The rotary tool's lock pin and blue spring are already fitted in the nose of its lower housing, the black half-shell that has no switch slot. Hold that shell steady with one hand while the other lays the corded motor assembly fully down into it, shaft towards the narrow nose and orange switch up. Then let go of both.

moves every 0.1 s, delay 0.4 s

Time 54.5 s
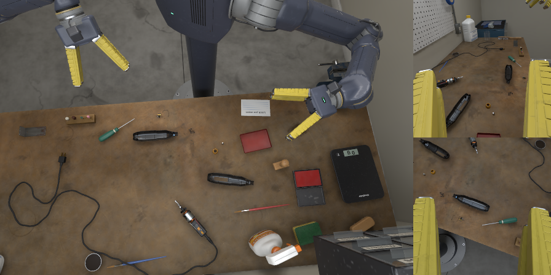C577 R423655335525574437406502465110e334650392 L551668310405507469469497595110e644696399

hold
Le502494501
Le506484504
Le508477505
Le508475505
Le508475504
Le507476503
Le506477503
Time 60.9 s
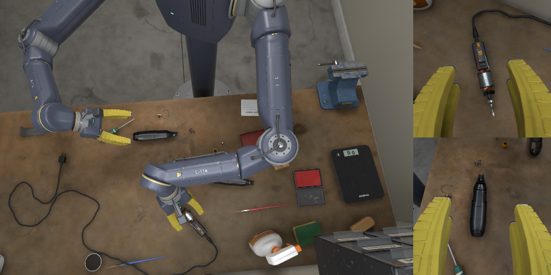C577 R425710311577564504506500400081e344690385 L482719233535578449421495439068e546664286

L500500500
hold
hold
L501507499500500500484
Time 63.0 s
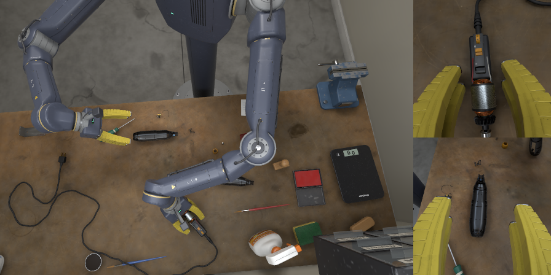C577 R425710311577564504506500400081e344690386 L485741227545577454428500431053e536676288

hold
hold
hold
hold
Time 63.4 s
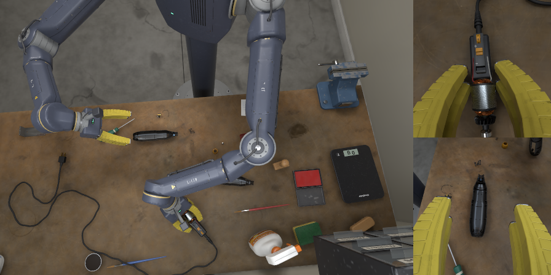C577 R425710311577564504506500400081e344690386 L485741227545577454428500431033e536676288

L501498500
L502494500
L503483501500502500500
L503471503500504500500
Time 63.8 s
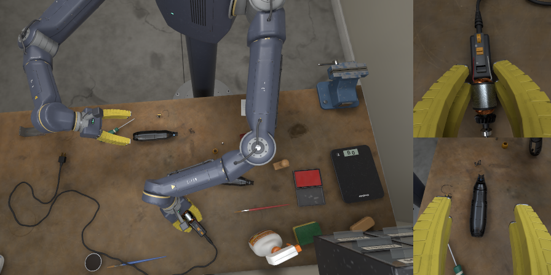C577 R425710311577564504506500400081e344690386 L484741227545577454428500431031e536676288

L505458505500508500500
L506453506500513500500
L507449506500517500500
L507449507501519500500
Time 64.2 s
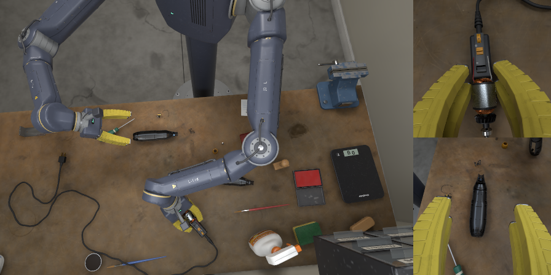C577 R425710311577564504506500400081e344690386 L485737228544576452427500432031e537675287

L506449507501519500500
L506449508500519500500
L506449508500520500500
L507450509500520499500
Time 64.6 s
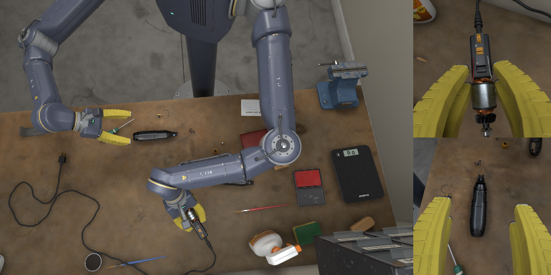C577 R425710311577564504506500400081e344690386 L488718230534576445415500448031e549665286

L507450511500520500500
L506450513500520500500
L505450516500520500500
L503453519500519500500
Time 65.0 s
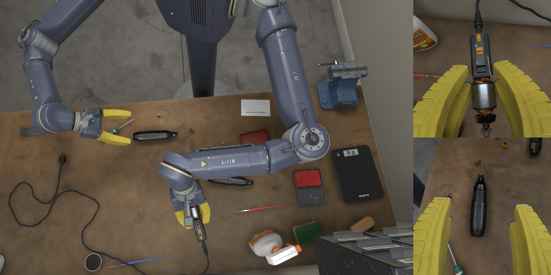C577 R425710311577564504506500400081e344690386 L490697233517576438404500473031e563656287

L499460527500519500500
L494470534500520500500
L485489539501520500500
L479508539501520500500
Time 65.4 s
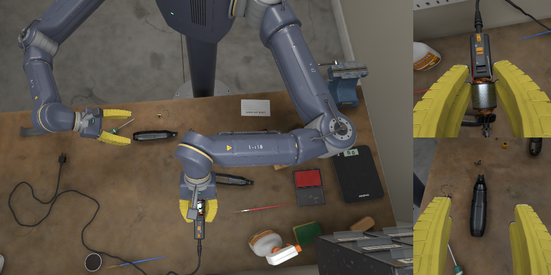C577 R425710311577564504506500400081e344690386 L493678239499576435400500501031e576649291

L474523536501520500500
L473530533500520500500
L473534530501520500500
L473536527501520500500
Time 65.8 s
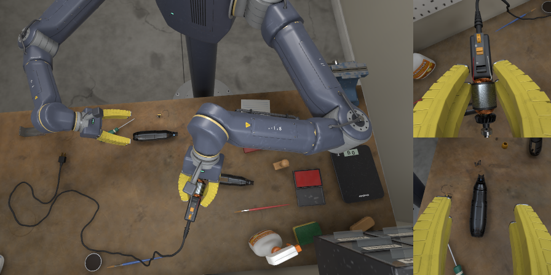C577 R425710311577564504506500400081e344690386 L489668253482576438404500529031e583645294

L473536526501520500500
L472536525500520500500
L473536524500520500500
L473537524501520501500
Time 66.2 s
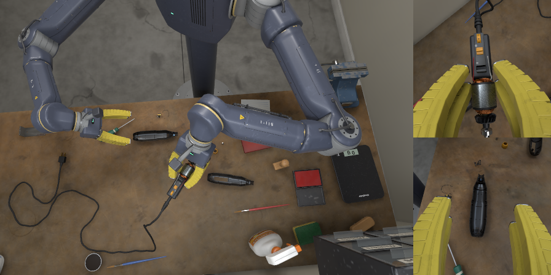C577 R425710311577564504506500400081e344690386 L478681266466577446416501554031e583654293

L473538523501520501500
L473538523500520500500
L473537522500520500500
L473537522501520500500
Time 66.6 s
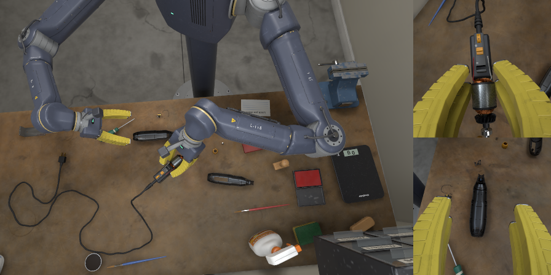C577 R425710311577564504506500400081e344690386 L467696276452577457434501575031e580667293

R499502500 L473537521501520500500
R499505500 L474536521500520500500
R498510501500499500500 L477532518500518500500
R498513501 L481526514500516500500
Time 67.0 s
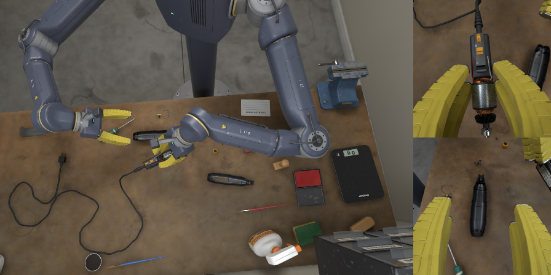C577 R425710311577564504506500400081e344690386 L456711286442577473458501591031e576680294

R498512500500499500500 L488517509500511500500
R499508500 L494508505500506500500
L498502502
L500500501501501500500
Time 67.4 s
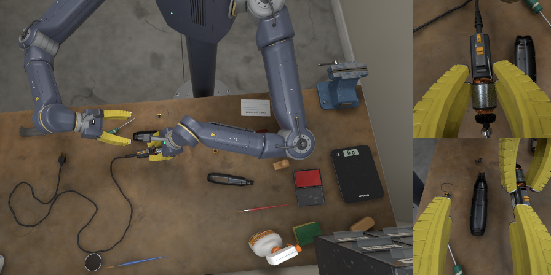C577 R424713312577564505507500400081e344690386 L446725294437577489484501599031e569690295

hold
hold
R500500500500500501500 L500499503
R501500500 L500499508
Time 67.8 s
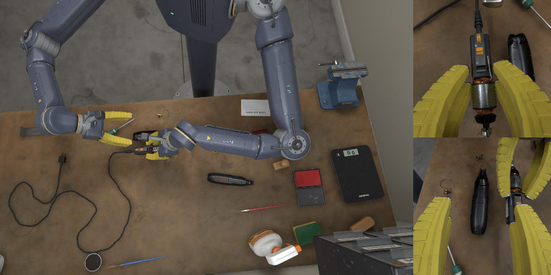C577 R424716312577564506507500400081e345692386 L443729295436577494492501600031e567693295

R503503500500500502500 L500499519
R505508501500500502490 L499499529e495508502
R506518501500499503500 L498499535
R506529501500500504480 L498500534
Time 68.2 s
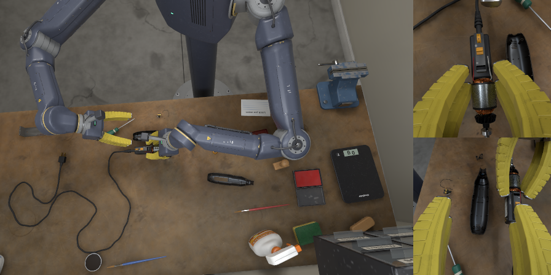C577 R424716312576565505507500400081e345691386 L443729296436576495492500600031e567693295

R507537500500500504500 L499502525
R507539501500500503500 L500504515
R506535501500500503500 L500506505
R504528500 L500507502
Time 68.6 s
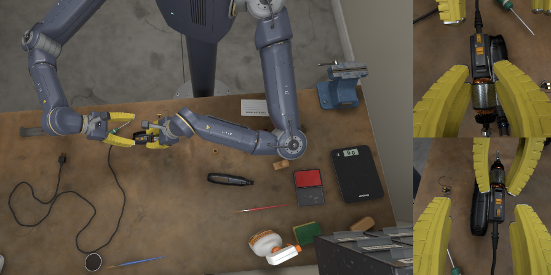C577 R426721312574567506508500400081e345692385 L443729308436576495492500600031e565696296

R502520500499500502500 L500505500
R500515500 L501503500
R500509500
R500505500
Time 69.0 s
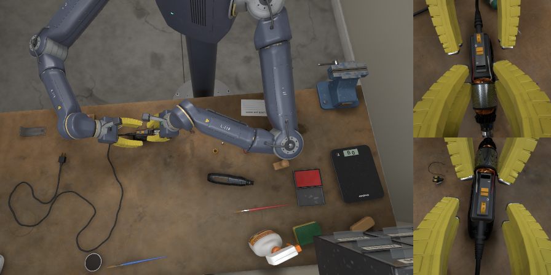C577 R429735312571570506508501400062e348698385 L443731313436577495492500600031e564698297

R500502500
L500499500
R500500500500500500470
hold
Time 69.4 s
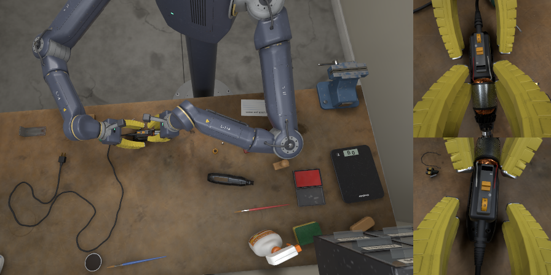C577 R429741312570571506508500400062e349700386 L443732313436576495492500600031e564699298

hold
hold
hold
hold
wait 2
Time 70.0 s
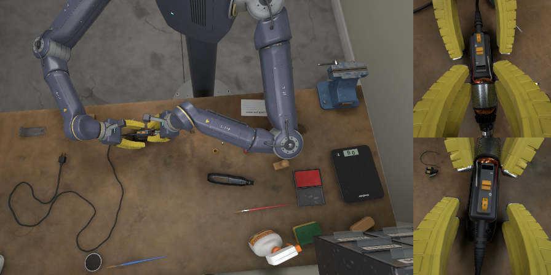C577 R429741312570571506508500400062e349701386 L443732313436576495492500600031e564699297

hold
R500501500500500500491
hold
hold
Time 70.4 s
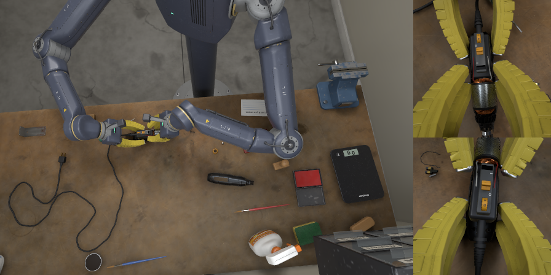C577 R429741312570571506508500400038e349700386 L443732313436576495492500600031e564699297

hold
hold
hold
L500501500
L500503499501500499500
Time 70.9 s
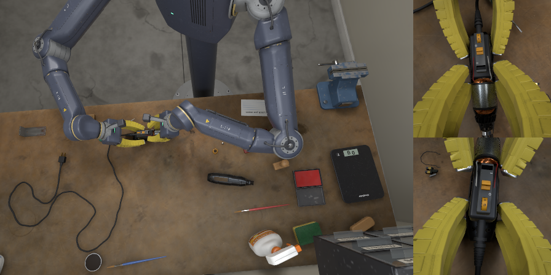C577 R429741312570571506508500400038e349700386 L443732313436576495492500600031e564699297

L500508499502499499500
L500510499
L500509500
L500505500500500499500
hold
L500500500
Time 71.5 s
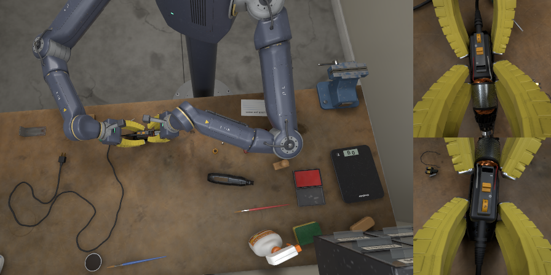C577 R429741312570571506508500400038e349700386 L443734313436577496492499600031e564700298

hold
hold
L500500501500500498500
L500501501501500496500
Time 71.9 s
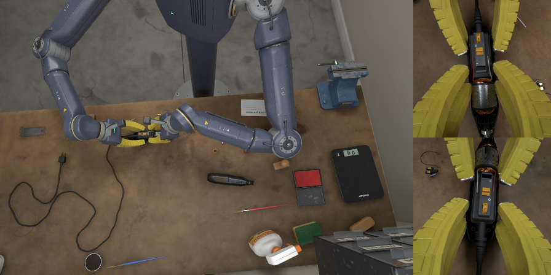C577 R429741312570571506508500400038e349700386 L442737313437578496491498600031e564701298

L499501500
L500502499
hold
L501502500
hold
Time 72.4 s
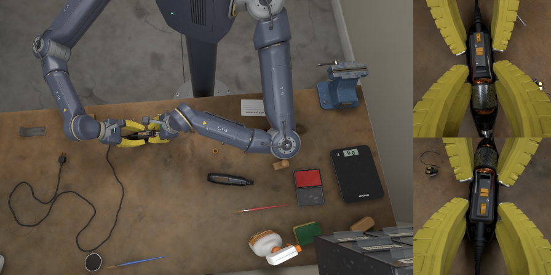C577 R429741312570571506508500400038e349700386 L442737313439579496491498600031e562701298

hold
L500500500
L500499500
hold
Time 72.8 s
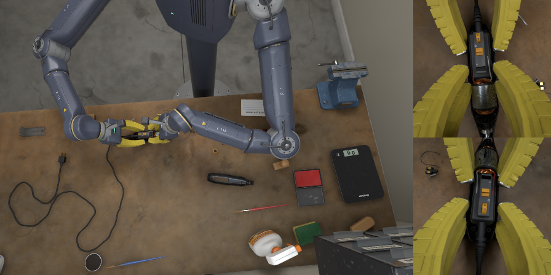C577 R429741312570571506508500400038e349700386 L442738313440580496491498600031e562700297

hold
hold
L500500500
L500501500
hold
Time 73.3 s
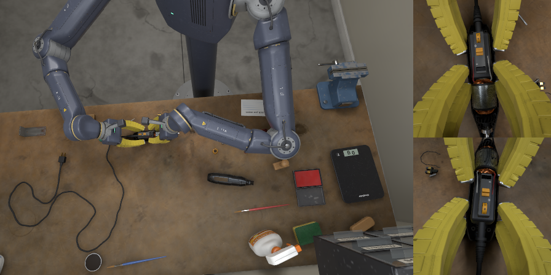C577 R429741312570571506508500400037e349700386 L442738313440580496491498600031e562700297

hold
L500502501500500500524
hold
hold
hold
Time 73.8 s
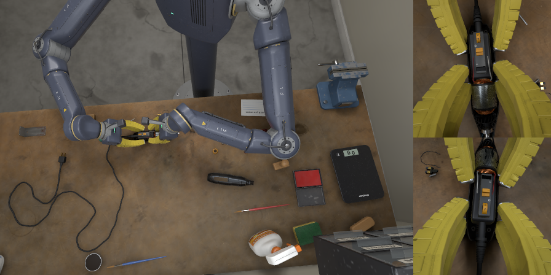C577 R429741312570571506508500400037e349700386 L442738313440580496491498600031e562700297

hold
hold
hold
hold
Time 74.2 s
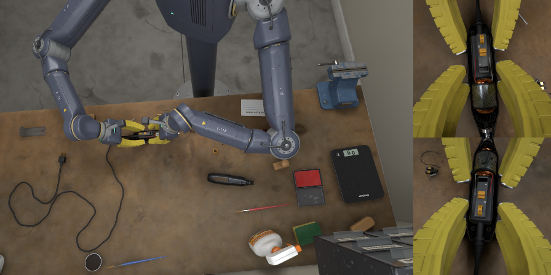C577 R429741312570571506508500400037e349700386 L442738313440580496491498600045e562700297

L500495499
L499491500
L496488502
L493489504
L492491507
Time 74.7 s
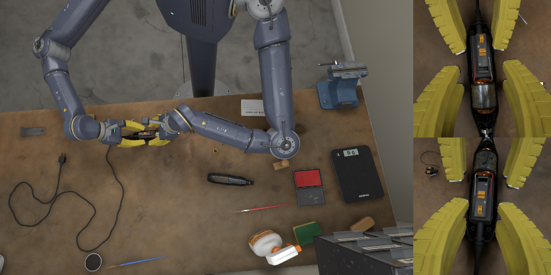C577 R429741312570571506508500400037e349700386 L442738313440580496491498600056e562701298

L492495510
L493499511
L496501507
L498503504
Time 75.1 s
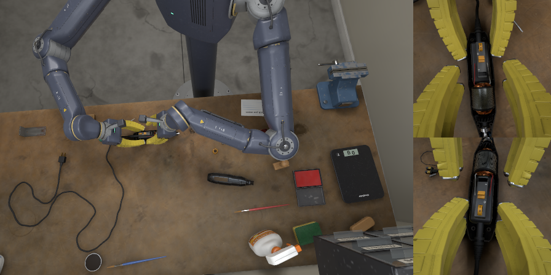C577 R429741312570571506508500400037e349700386 L441734314440580496491498600056e560698296

L500504501
L500504500
L500504499
L500503498
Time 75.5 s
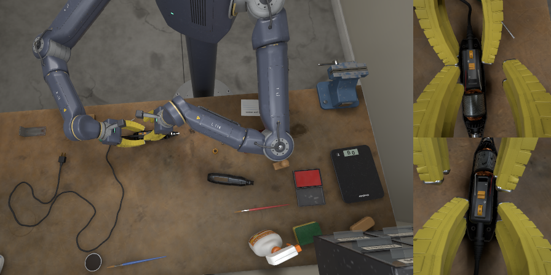C577 R429741312570571506508500400037e349700386 L438733318440580496491498600056e556698295

L500503497
hold
L500502499
hold
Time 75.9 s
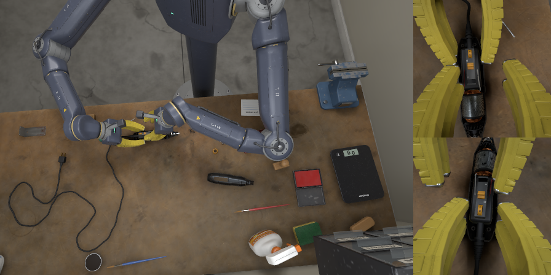C577 R429741312570571506508500400037e349700386 L438735318440580496491498600056e556699296

hold
hold
L500496500e500501500
L500492500
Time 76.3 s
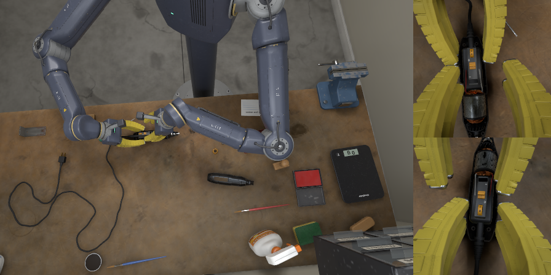C577 R429741312570571506508500400037e349700386 L438736317440580496491498600056e556700296

L499489501
L497489502
L495491505
L494494508
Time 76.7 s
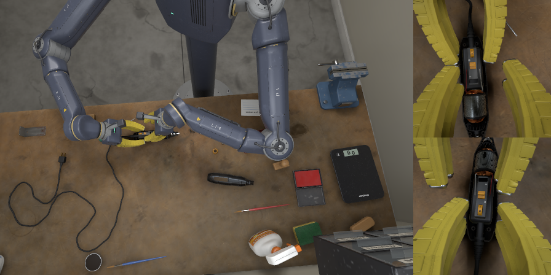C577 R429741312570571506508500400037e349700386 L438735317440580496491498600056e556700296

L496497508
L498500506
L499503504
L499504502
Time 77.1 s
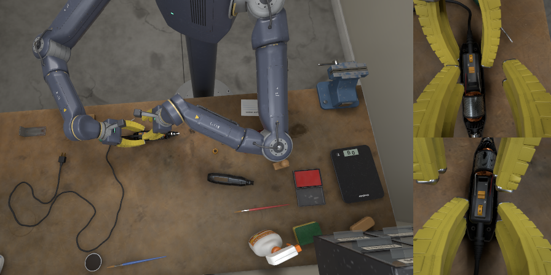C577 R429741312570571506508500400037e349700386 L437731318440580496491498600056e554698295

L500504499
L500503498
L500503497
L500503497
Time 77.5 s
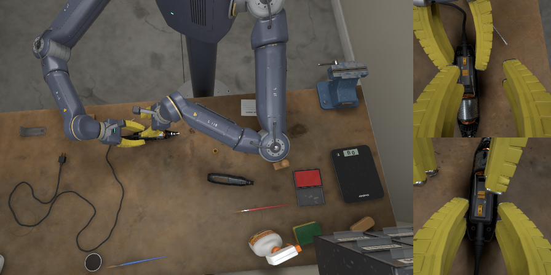C577 R429741312570571506508500400037e349700386 L436731321440580496491498600056e552698295

L500503497
L500502498
hold
L500501499
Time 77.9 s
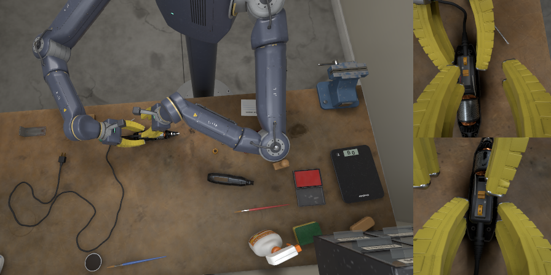C577 R429741312570571506508500400037e349700386 L436732320440580496491499600056e552698295

hold
hold
L500497500
L500495501
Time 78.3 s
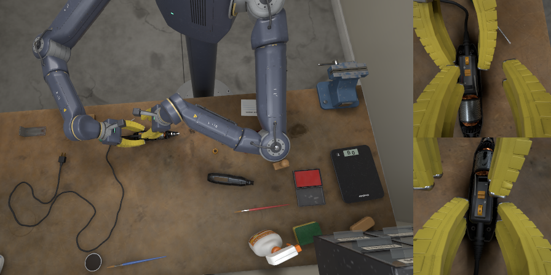C577 R429741312570571506508500400037e349700386 L436732319440580496491498600056e553699295

L500495503
L500497506
L500500505
L499502504
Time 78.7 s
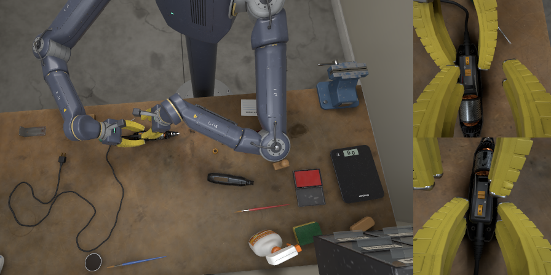C577 R429741312570571506508500400037e349700386 L436732319440580496491498600056e553698295

L499504501
L500504500
L501504499
L501505498
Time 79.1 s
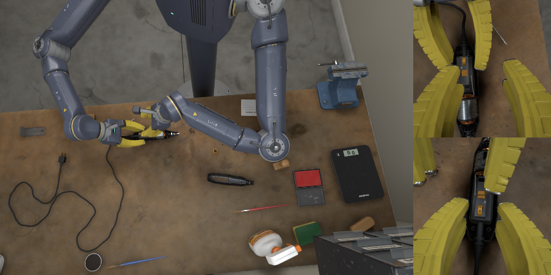C577 R429741312570571506508500400037e349700386 L436731321440580496491498600056e552698295

L501505498
L501505497
L501505497
hold
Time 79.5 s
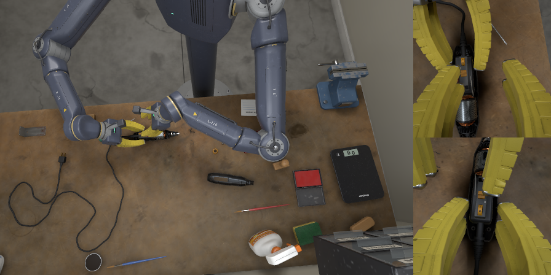C577 R429741312570571506508500400037e349700386 L436732321440580496491499600056e552699295

L501505498
hold
hold
L501500499
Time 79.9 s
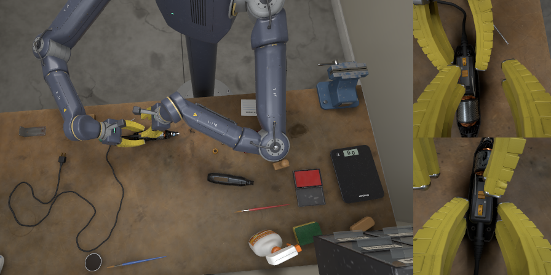C577 R429741312570571506508500400037e349700386 L436732320440580496492499600054e552699295

L501497498501500500493
L500496494501500500500
L500497491501500500485
L500500487
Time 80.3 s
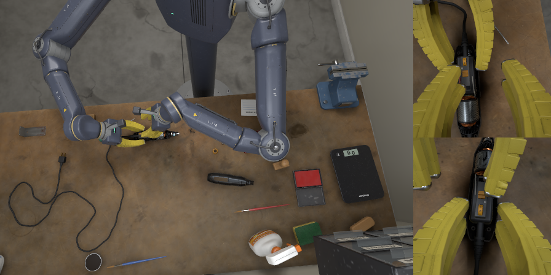C577 R429741312570571506508500400037e349700386 L436732320440580496491499600054e552699295

L500502486500500500482
L499504488e503504502
L500506490500500500496
L500507494
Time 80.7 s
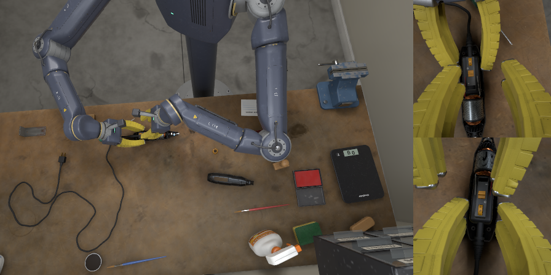C577 R429741312570571506508500400037e349700386 L436731317440580496491498600048e553697295

L500505497
hold
L500501500
hold
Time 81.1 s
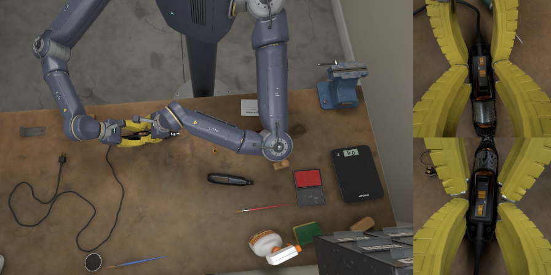C577 R429741312570571506508500400037e349700386 L436733313440580497492498600034e554698295

L500501500500500500476
hold
L500500500
hold
hold
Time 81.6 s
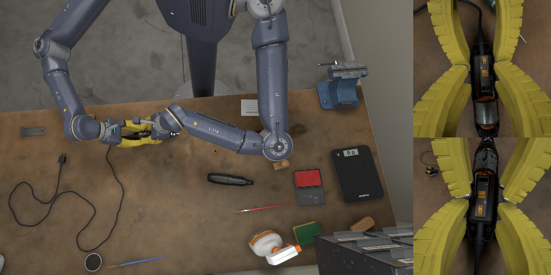C577 R429741312570571506508500400037e349700386 L436734312440580496492498600034e555699295

hold
hold
hold
L500500500500500500497
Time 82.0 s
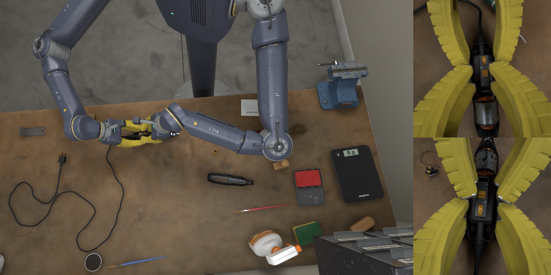C577 R429741312570571506508500400037e349700386 L436734312440580497492498600015e555699295

hold
hold
hold
hold
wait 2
